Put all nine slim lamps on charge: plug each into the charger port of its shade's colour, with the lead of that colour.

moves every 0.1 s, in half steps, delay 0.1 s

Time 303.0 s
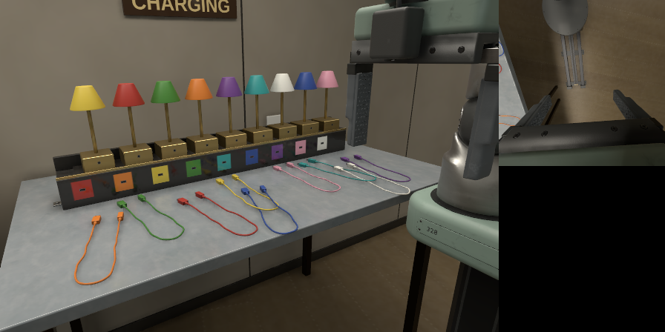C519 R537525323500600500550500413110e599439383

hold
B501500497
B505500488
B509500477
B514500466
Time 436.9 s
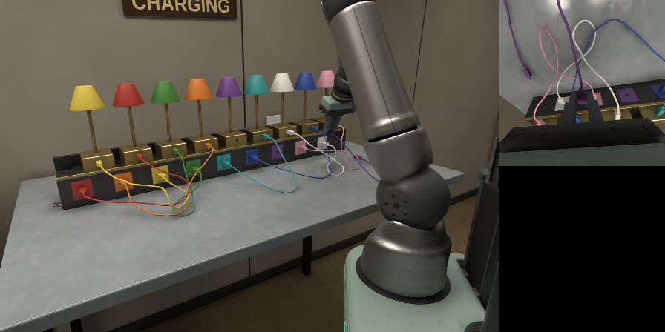C519 R562564523482591538409500458017e547477421

R400492492500492500500
R400496492499492502500
R415520494499494502500
R442560497500496500500
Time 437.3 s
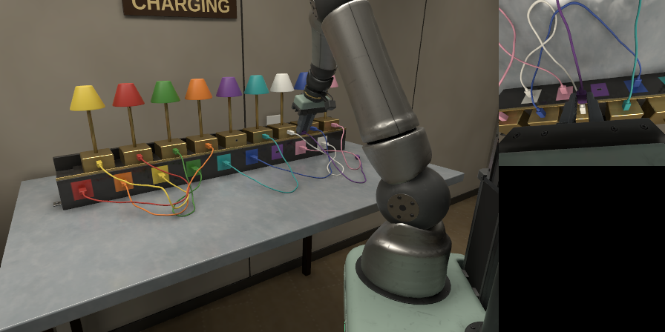C519 R537563521480591537413500452017e539478416

R464582498
R476576500502498501500
R479556506
R484534512e477520523
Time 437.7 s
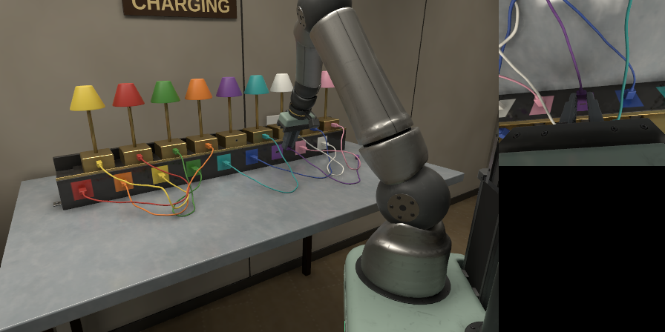C519 R529579521479591537413500450017e535482422

R487516515e481516515
R493506508
hold
hold
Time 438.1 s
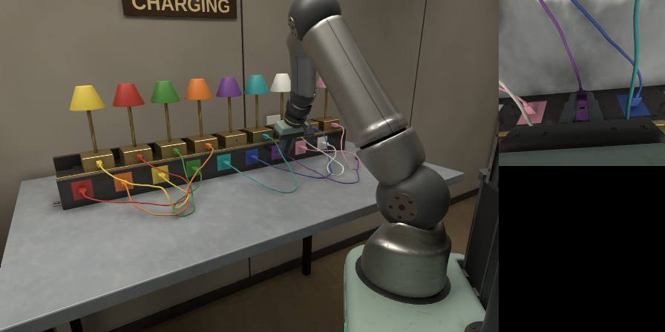C519 R527583523479591537413500450017e532484424

hold
R498500509
R494500519
R493500520
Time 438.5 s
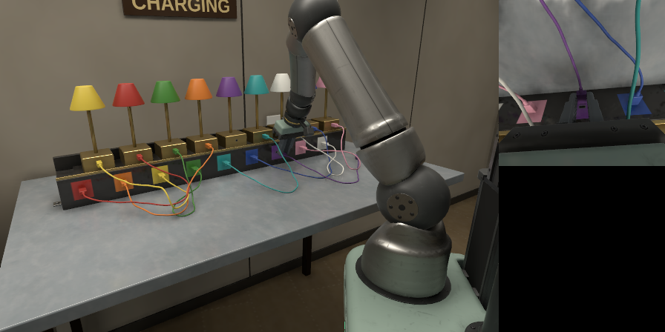C519 R527583525479591536414500450017e532485425

R493498517
R492500515
R491500516
R488500519
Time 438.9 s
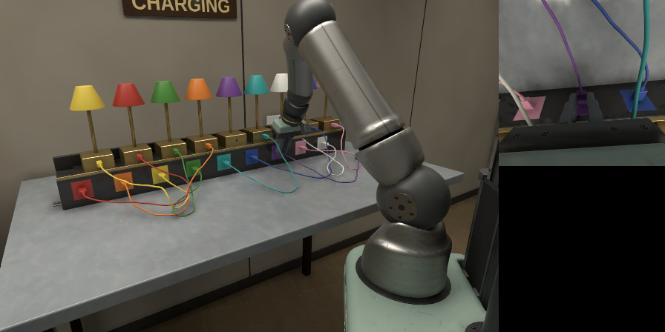C519 R526582528479591536414500450017e531487427

R487500521
R488500519
hold
hold
R495500509
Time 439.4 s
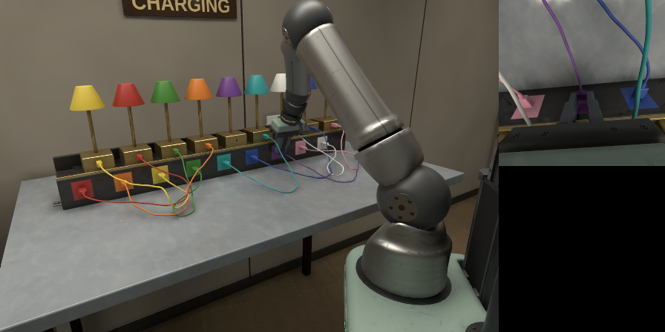C519 R525582529479592535413499450017e530488428

R499500502504500501514
hold
hold
hold
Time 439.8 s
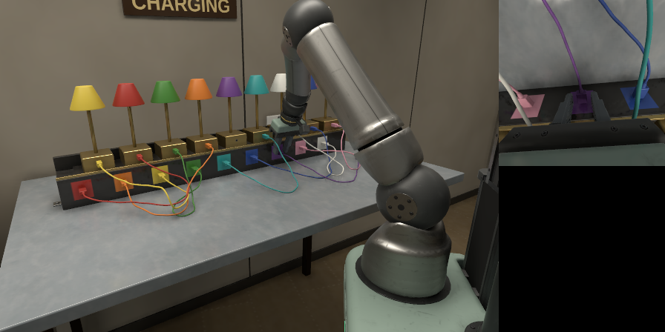C519 R525582529479591536413500450031e530488428

R501496498
R507476492
R512450486500500500493
R519424490500502500500
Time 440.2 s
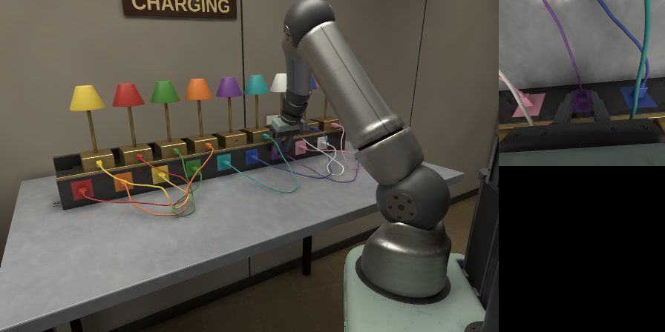C519 R525580528479591536413500450031e531486426

R528414501500508500500
R547434510500514500500
R568464517500520500500e506498502
R587488523500526500500
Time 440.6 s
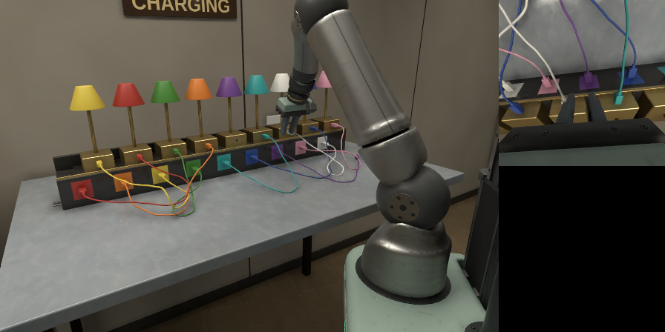C519 R532564528481591538411500455024e535481421

R598500525500530500500
R606504524500532500500
R606506524500532500500
R605506526500530500500
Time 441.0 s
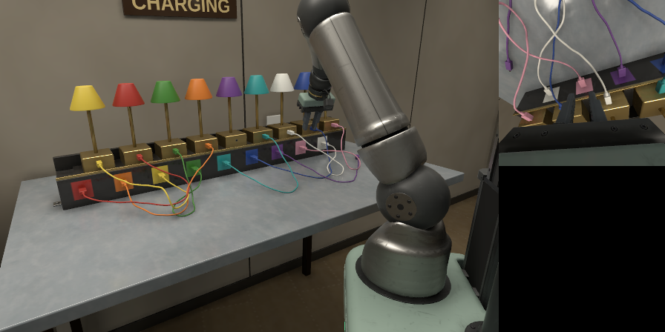C519 R556563534491591541402500479024e538484428

R605506526500530500500e508522542
R605504523500532500500
R602506523501532498500
R596516521501528498500
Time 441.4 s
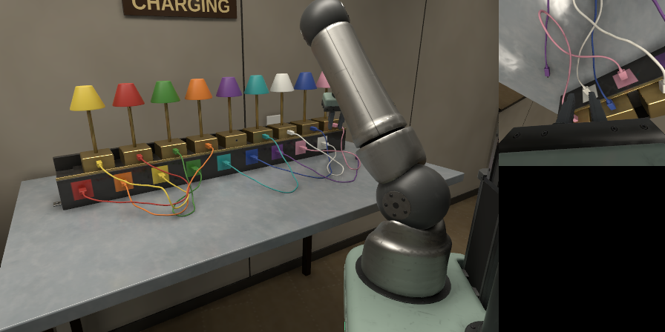C519 R577564539499591542400499500024e540487435

R581530517500522500500
R558558513500516500500
R536582508501512498500
R520576504e499530531
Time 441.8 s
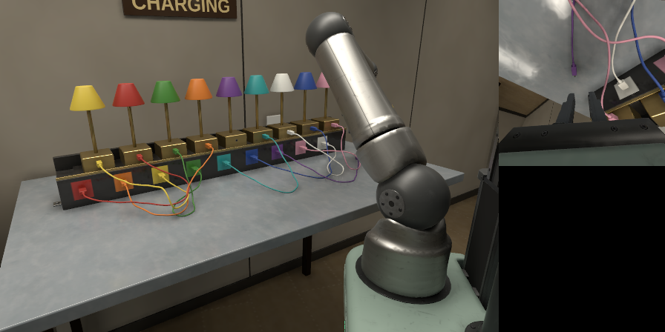C519 R596574543507591541402500518024e545495446

R514552502500504500500
R507526501
hold
R500498500
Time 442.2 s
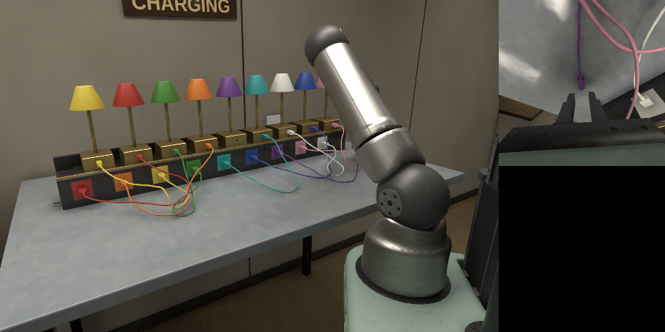C519 R598584543509591541402500521024e545498450

hold
R500504500
R500520500
R499538502500502500500
R499542502
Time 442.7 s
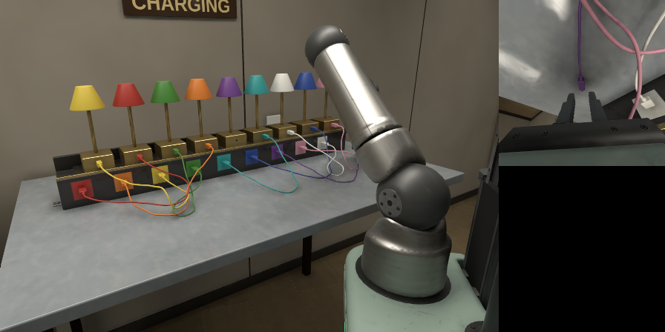C519 R598586543509591541402500521024e545499450

R500536500
R501520498
hold
hold
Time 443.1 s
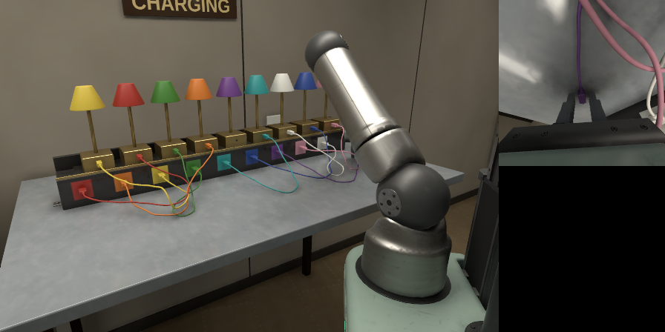C519 R598593543509591541402500522024e545501453

R499500502500500500476
hold
R500500500
hold
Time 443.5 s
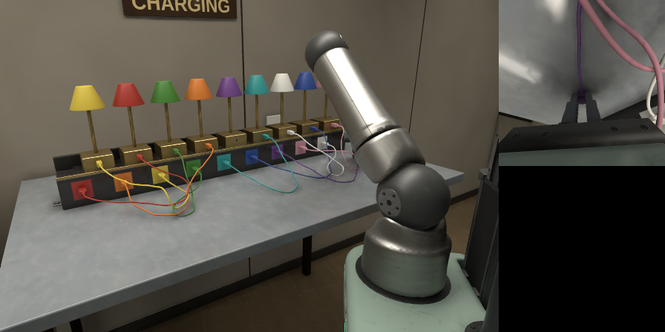C519 R598593544509591541402500522012e545501453

R500498497
R500482482
R501464466
R500450455
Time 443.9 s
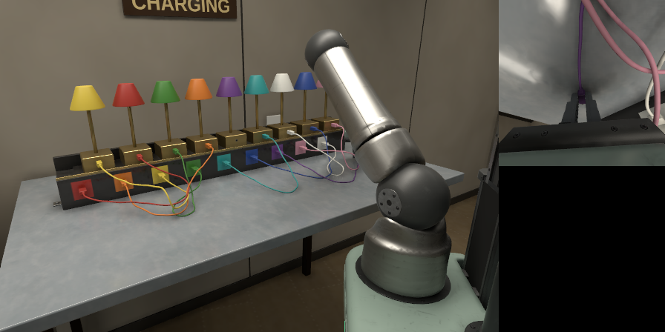C519 R598590541509591541402500522012e545497449

R500446449
R502444446
R497442449e491462444
R474434463498494499500e484466443
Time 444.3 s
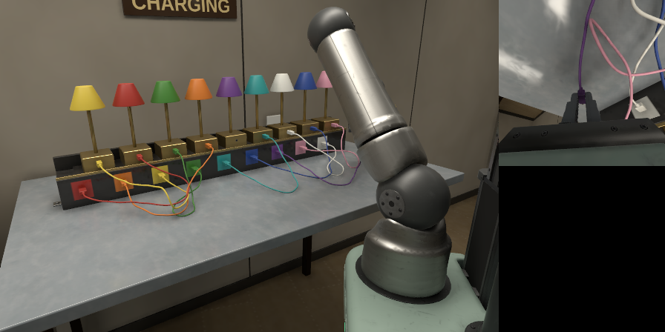C519 R598578529509590542402500522012e544487436

R450428478498490499500e481470443
R432438483500488500500e481474443
R419456483500486500500
R409478479500482500500
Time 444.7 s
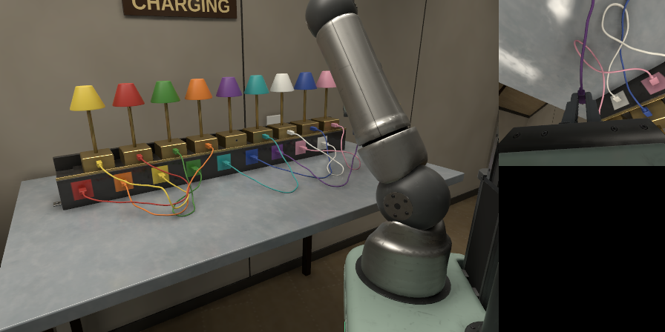C519 R586564524506590542401500514012e540481423

R402494478500478500500
R399500478499478502500
R395500477499478502500e485490460
R396502476500478500500
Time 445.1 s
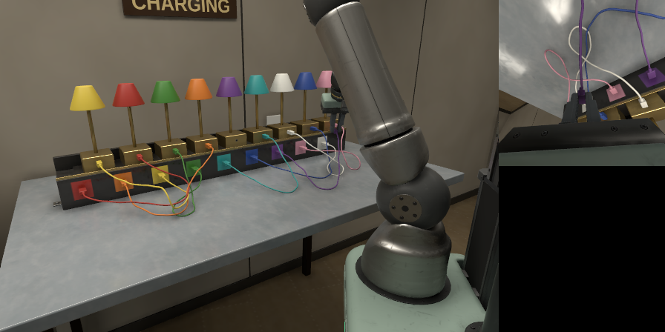C519 R567562520500591542400500500012e538478415

R396502476500478500500
R396502476500478500500
R395502474500478500500
R395500474499478502500e484500473
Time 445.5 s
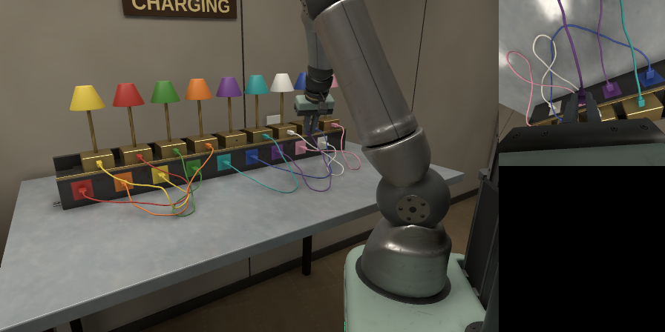C519 R541563513493591542402501481012e535476405

R396500476499478502500
R398502477500478500500
R404504477500478500500
R402508475500478500500
